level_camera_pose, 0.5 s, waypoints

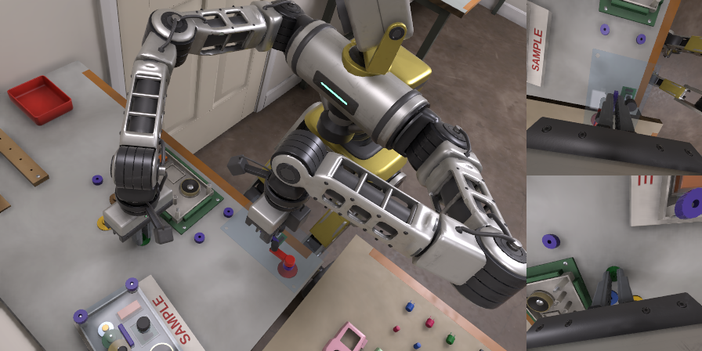R -100 720 381, -1 100 0, -64 0 -77, 11. L 127 623 355, 0 100 0, 64 0 77, 6. Base. Camera 737, 15 78 60, 98 -18 0
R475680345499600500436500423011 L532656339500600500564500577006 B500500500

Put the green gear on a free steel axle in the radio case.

R474667351499600500436500423000 L532656339500600500564500577000
